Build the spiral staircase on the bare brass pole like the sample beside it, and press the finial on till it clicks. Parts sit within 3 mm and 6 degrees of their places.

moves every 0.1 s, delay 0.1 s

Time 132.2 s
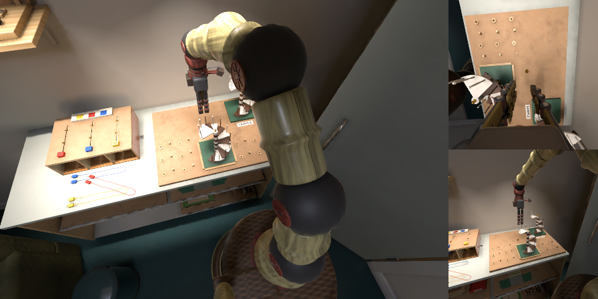C561 R473671397501600499478501597034e514555314

R500548500
R501538498
R501523498
R501511498
R501502499
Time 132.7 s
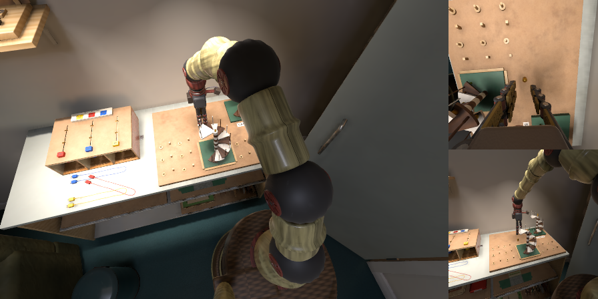C561 R472691397500600499478501597034e511562319

hold
hold
hold
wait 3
R501501500
R501505500
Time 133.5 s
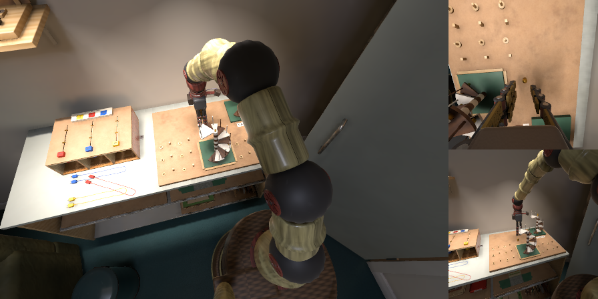C561 R472692398500600500478500597034e511562320

R501514501
R501521502
R501528502
R500528501
R501524499
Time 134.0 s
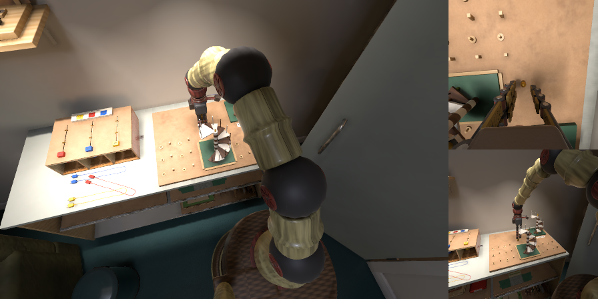C561 R472704398500600499478501597034e508569325

R501517499501500500500
R502510499
R501505499
R501501499
hold
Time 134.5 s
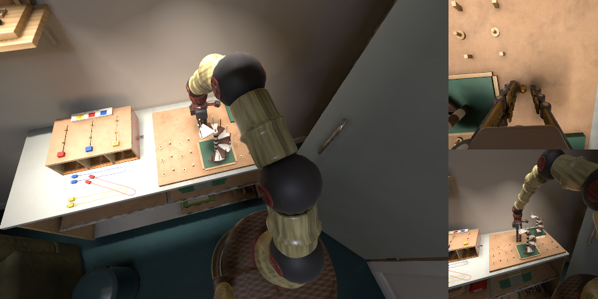C561 R472711399500600500478500597034e507572327

hold
R501498499500500500466
hold
hold
hold
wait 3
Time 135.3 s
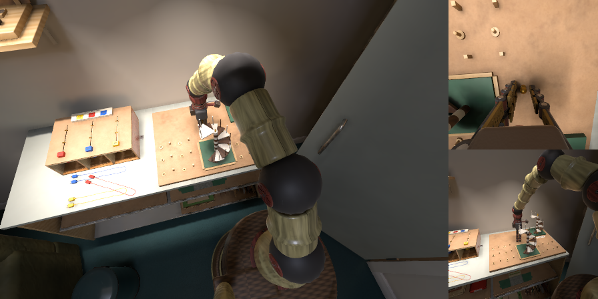C561 R472711399500600500478500597019e507572327

hold
hold
hold
hold
hold
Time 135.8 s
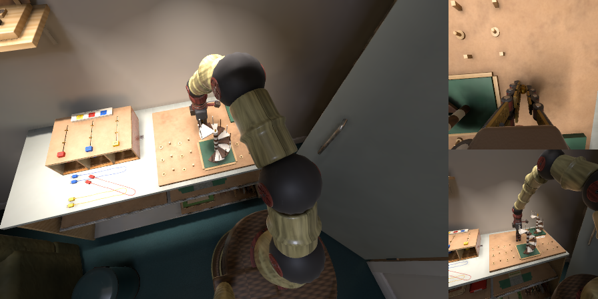C561 R472711399500600500478500597013e507572327

hold
hold
R501495500
R501491500
R501480499
R501468498
